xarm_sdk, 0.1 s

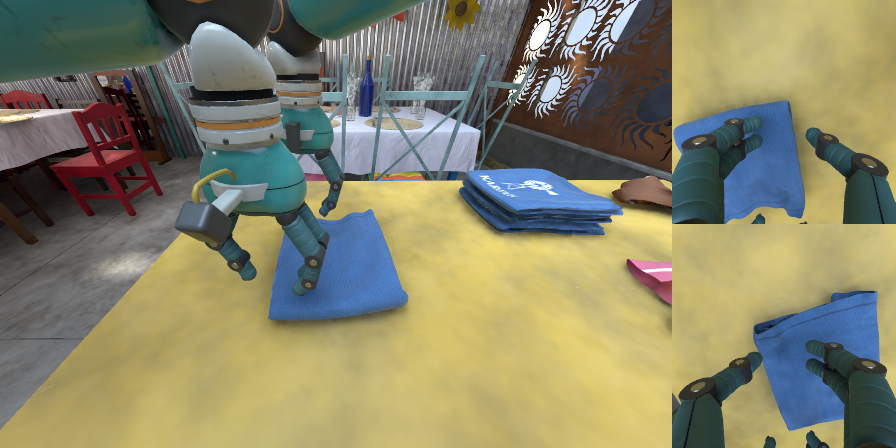R 531 50 870, 0 2 -100, -15 -99 -2, 47, tips 0 -33 145, 12 32 146, -12 32 147. L 375 71 865, -1 0 -100, 15 99 0, 47, tips 0 33 145, 12 -32 146, -12 -31 147. Base. Head 0 35. Camera 196 0 1058, 82 0 -57, 0 -100 0
right.set_servo_cartesian([530.5, 50.4, 869.8, -179.1, 0.4, -8.4])
right.set_gripper_position(319)
right.move_thumb(0.0, -32.7, 145.0)
right.move_index(11.5, 31.6, 146.2)
right.move_middle(-11.5, 32.0, 146.6)
left.set_servo_cartesian([375.0, 70.5, 865.4, -179.9, -0.5, 171.2])
left.set_gripper_position(319)
left.move_thumb(0.0, 32.9, 145.4)
left.move_index(11.5, -31.7, 146.4)
left.move_middle(-11.5, -31.5, 146.6)
base.move(0.0, 0.0, 0.0)
head.move(0.0, 34.9)

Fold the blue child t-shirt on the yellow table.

right.set_servo_cartesian([522.9, 63.8, 864.9, -179.0, 0.1, -0.7])
right.set_gripper_position(321)
right.move_thumb(0.0, -32.9, 145.1)
right.move_index(11.5, 31.8, 146.2)
right.move_middle(-11.5, 32.3, 146.6)
left.set_servo_cartesian([369.1, 61.6, 861.5, -179.9, -0.4, 178.7])
left.set_gripper_position(320)
left.move_thumb(0.0, 33.1, 145.4)
left.move_index(11.5, -31.6, 146.4)
left.move_middle(-11.5, -31.8, 146.6)
base.move(-0.2, 0.0, 0.0)
